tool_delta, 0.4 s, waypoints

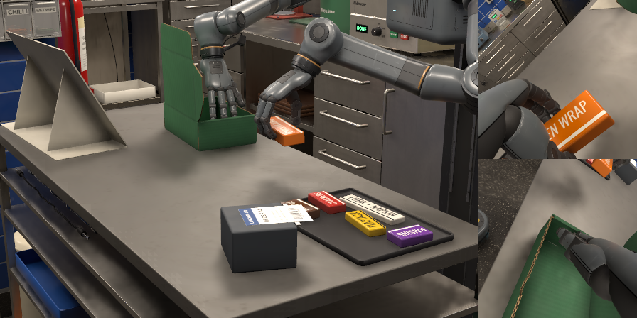R -52 494 2007, -6 96 26, 21 27 -94, 28, tips 58 103 74, 33 142 97, 6 153 101, -21 141 102. L 87 451 1652, 6 100 1, 94 -6 33, 46, tips 17 -15 124, 26 -77 124, 6 -77 125, -15 -76 121. Base. Camera 1404, 0 30 95, 100 1 0

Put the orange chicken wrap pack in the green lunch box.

R519556484500501505499t500500500i500500500m500500500r499502497 L445509489498500499485t500492499i500505499m500503499r500502500 B500500500
